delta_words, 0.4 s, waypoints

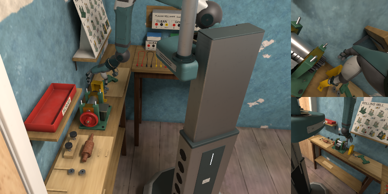R -245 742 1163, -15 98 12, -97 -17 16, 76, tips 15 2 124, 24 93 126, 6 95 125. Base. Camera 890, 1 58 81, 100 -2 0

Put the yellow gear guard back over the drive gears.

R left 13 down 4 away 44 tipaway 1 cw 4 tipleft 2 close 9t500505500i500498500m500495500 B500500500
